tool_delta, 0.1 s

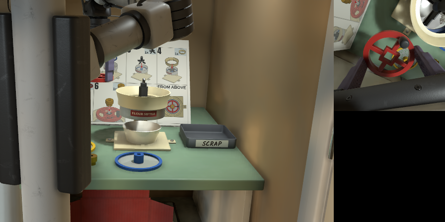R -183 183 1089, 1 100 1, 78 -1 -63, 86. Base. Camera 1221, 1 25 97, 100 -6 0

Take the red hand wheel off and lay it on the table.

R487474546501500500490 B500500500
